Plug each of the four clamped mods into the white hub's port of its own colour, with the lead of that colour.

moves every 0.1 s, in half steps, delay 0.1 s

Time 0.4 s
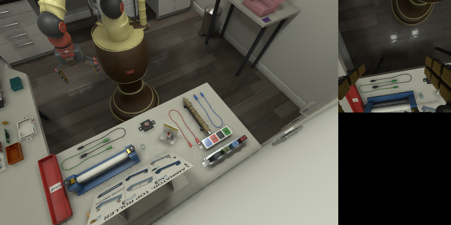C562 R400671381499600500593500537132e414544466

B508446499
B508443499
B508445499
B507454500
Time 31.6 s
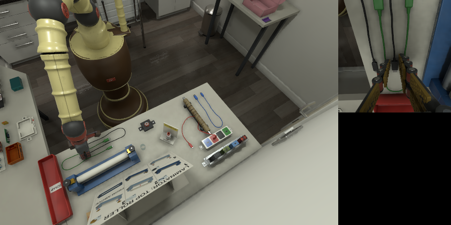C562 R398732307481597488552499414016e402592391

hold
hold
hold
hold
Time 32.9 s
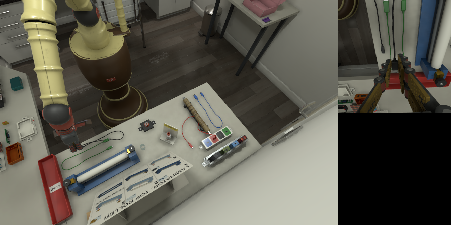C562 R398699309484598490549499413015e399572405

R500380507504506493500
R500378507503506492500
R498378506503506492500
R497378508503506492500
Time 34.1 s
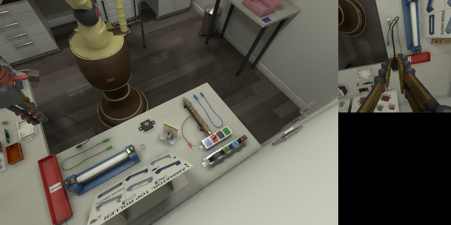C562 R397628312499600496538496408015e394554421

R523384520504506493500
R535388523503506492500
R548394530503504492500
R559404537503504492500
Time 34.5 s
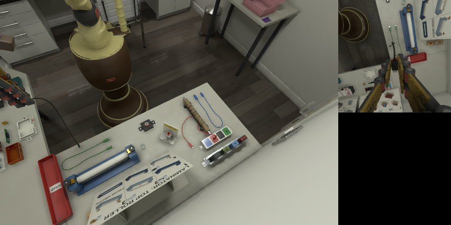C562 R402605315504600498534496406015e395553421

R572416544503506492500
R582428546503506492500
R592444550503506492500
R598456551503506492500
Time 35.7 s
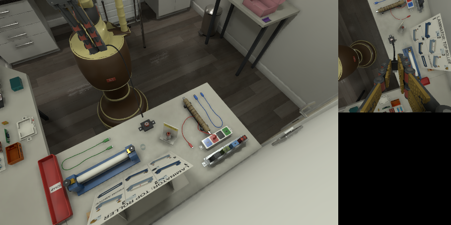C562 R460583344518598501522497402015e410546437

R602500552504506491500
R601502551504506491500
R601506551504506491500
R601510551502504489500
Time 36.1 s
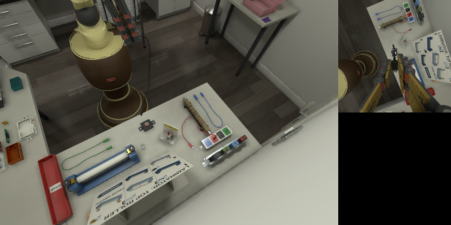C562 R481584354524597503518499402015e415545441

R598514551501504491500
R596522550501504491500
R591536547
R581554540
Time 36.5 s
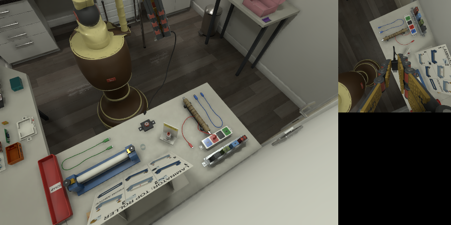C562 R503588365528596503515499401015e420546444

R554570527
R527574513
R504550505
R494518501
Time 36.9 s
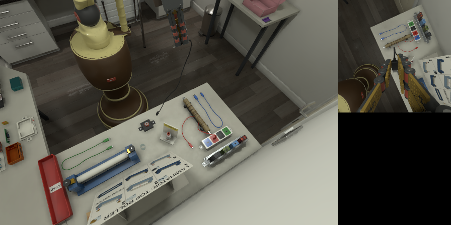C562 R513603370529596504515499401015e422547445

hold
hold
hold
hold
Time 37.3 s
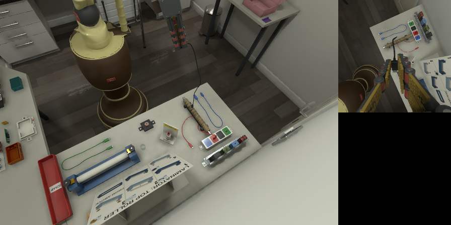C562 R513604370529596503515499401015e422547446

hold
R493496500
hold
hold
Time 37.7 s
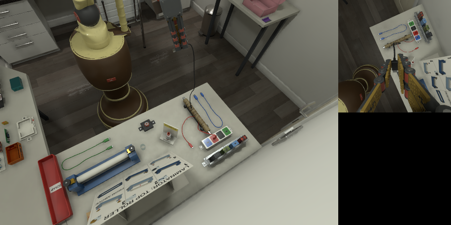C562 R513604369529596503515499401015e422547446

hold
hold
R505534503
R512572503
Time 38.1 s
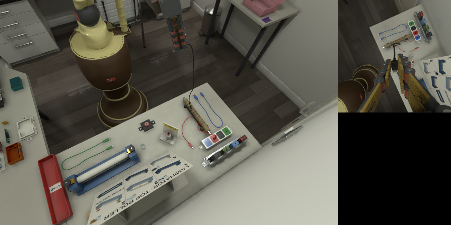C562 R513604369529596503515499401015e422547446

R521600505
R525600505
R532602507
R533600508499502497500
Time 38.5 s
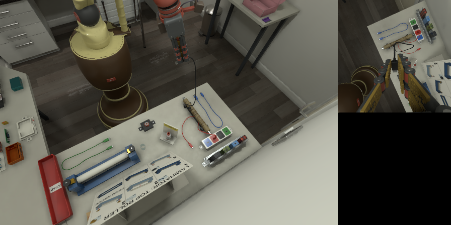C562 R518625370529596504515499401015e426550444

R535592509496510492500
R535582509492518483500
R535572512487524477500
R535572509486526474500
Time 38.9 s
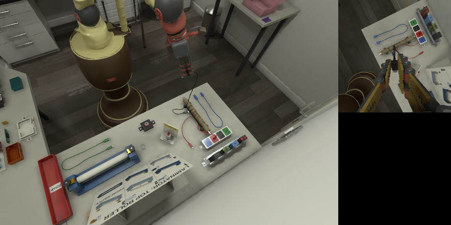C562 R526644371535594498506496400015e427552445

R538570504486528474500
R543572497487528472500
R544570491487528472500
R544568489487526472500
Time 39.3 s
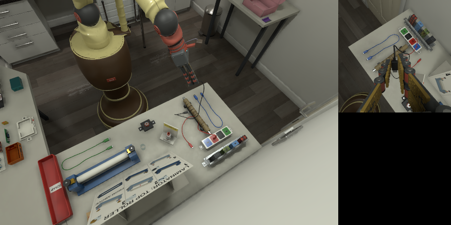C562 R535660372549585482485487402015e430555446

R543564486486528474500
R546562482486528474500
R547560481486528474500
R544560477486526474500
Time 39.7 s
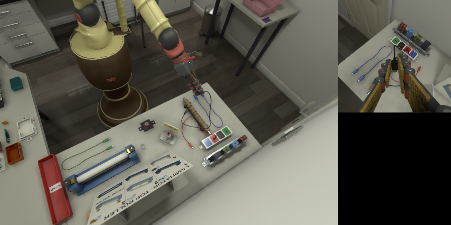C562 R545674368558573464464483408015e437564445

R544560477486528474500
R544562477487528472500
R547562476487528472500
R550564476487528472500
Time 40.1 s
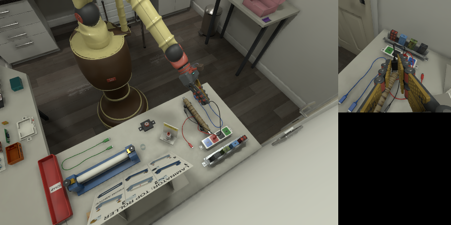C562 R555688363561559447445484418015e443587446

R550564476487528472500
R548564475486526474500
R545562472485526473500
R543562469486528471500
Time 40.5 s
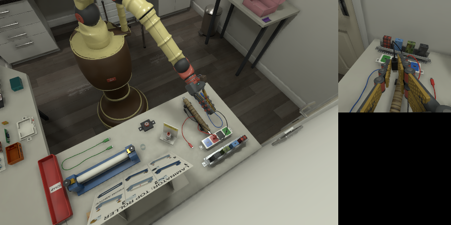C562 R565702357558543431428488432015e455607444

R540558466487526472500
R534552460488524475500
R530540455491518482500
R529528450493512488500
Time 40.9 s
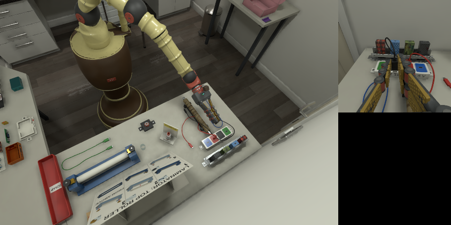C562 R573715349550528418415497447015e468629441

R526512450
R520502460
R513494477
R506492492
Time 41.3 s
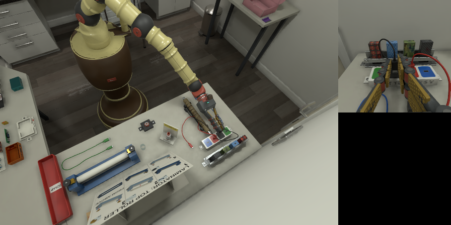C562 R579719340548524416413498450015e472636437

hold
hold
hold
hold
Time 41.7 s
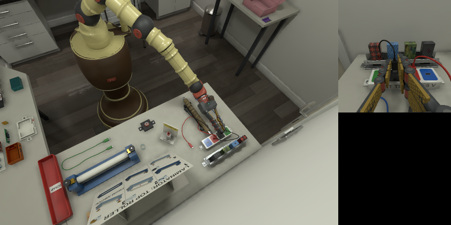C562 R579719339548524416413498450015e472637436

hold
R496492499
hold
hold
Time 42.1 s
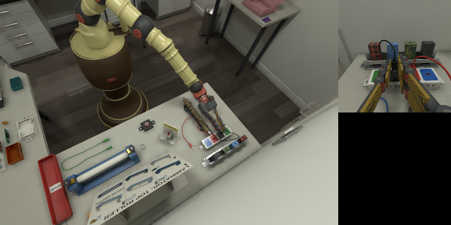C562 R579718339548524416413498450015e472636436

hold
hold
R496502502498500499500
R496508502497500498500
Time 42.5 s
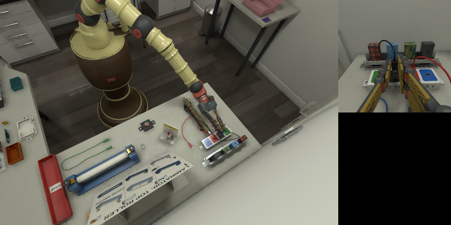C562 R579718339548524416413498450015e472637436

R496512502
R496510502
R496506502
R496506502
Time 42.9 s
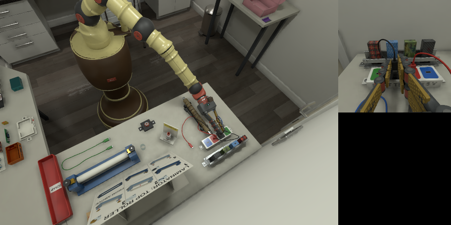C562 R579721339548523415413498450015e472640436

R497504501
R497506501503500502500
R496510502506500502500
R496514502509500504500
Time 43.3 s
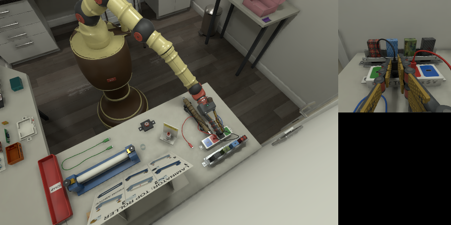C562 R579722339548523415413498450015e472640436

R498520503511500505500
R498524503510500507500
Re498518499
R497520505507498504500
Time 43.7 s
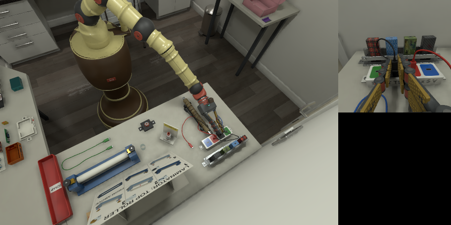C562 R579723339547527416413499451015e473640435

R495504504e496506499
R495492504
R495490504
hold
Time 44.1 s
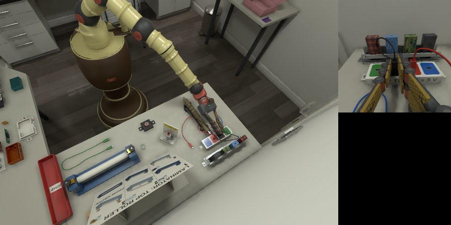C562 R579724339547530417413498450015e472639436

hold
R497494505
R497496505500500500513
hold
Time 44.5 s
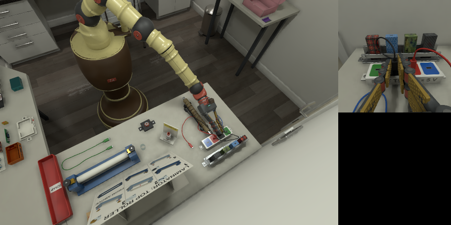C562 R579724339547530417413498450015e472639436

hold
hold
hold
R496496502
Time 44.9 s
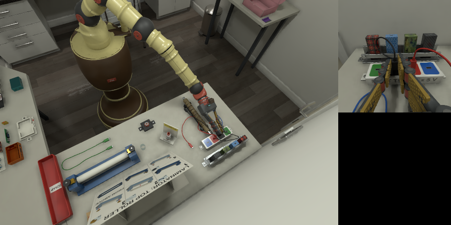C562 R579724339547530417413498450020e472639436

hold
hold
hold
hold
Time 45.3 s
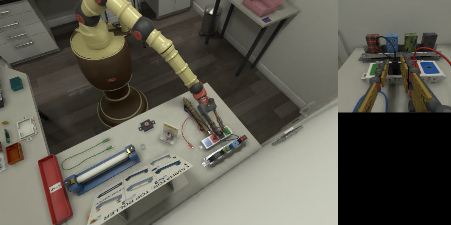C562 R579724339547530417413498450028e472639436

R484488523501500498497
R472478546
R463470559504494505500
R464468558511486512500
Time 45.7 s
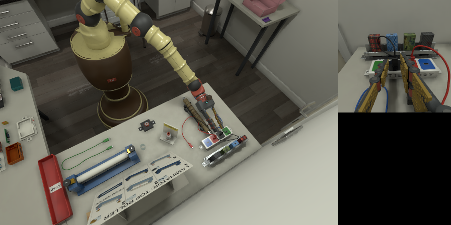C562 R575721346548532418414498449028e468632440

R469470546519480515500
R473472537522476517500
R473472533524474518500
R472468532524474518500
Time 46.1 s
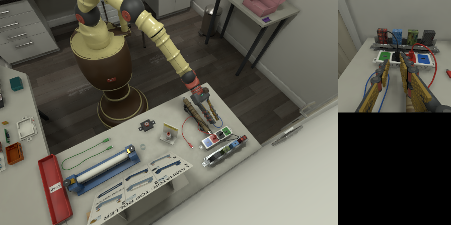C562 R569716355556548432424497436025e459615441

R465464530525474520500
R459462525524474521500
R452462518524474521500
R445468514524476521500
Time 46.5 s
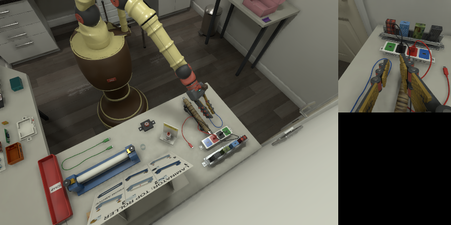C562 R562709360558565452437499423025e452598439

R444474511523480523500
R447482510520482523500
R446488512521480526500
R439492512522480529500
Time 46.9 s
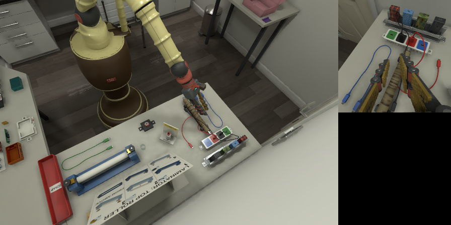C562 R553704361553579469448502415025e454578430

R433494513520480531500
R433494510518482534500
R442494511517482533500
R444494511515484534500
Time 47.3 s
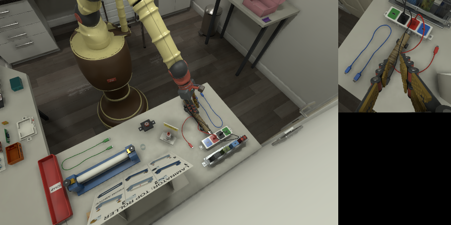C562 R541703364537592487459503409025e453571426

R447498510514484536500
R451496508511484537500
R451498508510486538500
R452500511509488537500
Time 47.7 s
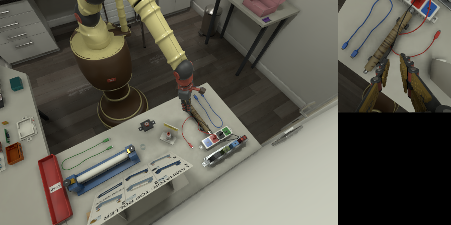C562 R531703365514599498468503405025e455574424

R456504511509488537500
R458504513508488539500
R459510511505492535500
R462516510504494527500
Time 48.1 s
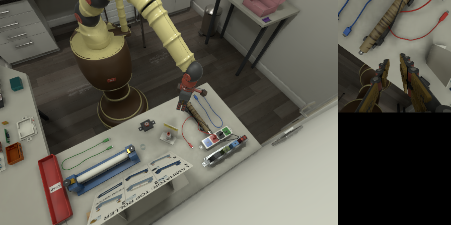C562 R523705368489599504475501403025e461580422

R470512509503496517500
R482504505
hold
Re508524496
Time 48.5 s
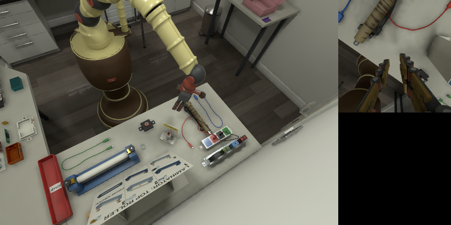C562 R519707368481598505477500403025e462582422

hold
hold
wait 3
R496498502
hold
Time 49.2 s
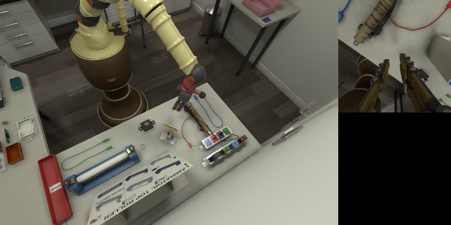C562 R519707368481598505477500403025e462582422

hold
hold
R503496492500484500500
R507498483500468500500
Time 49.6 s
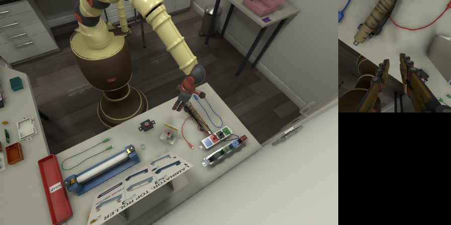C562 R519707368481598504480500402025e462582421

R508498477500462500500
R508496477500462500500
R508496477498460499500
R507496478498460499500
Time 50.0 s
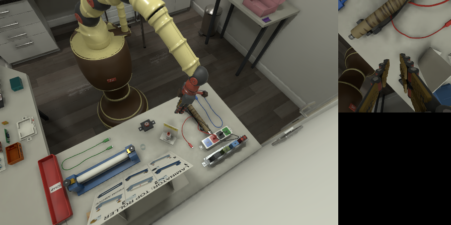C562 R522708363481598499508501400025e464585421

R507496478498460499500
R508496477500462500500
R507498476500462500500
R507498476500462500500
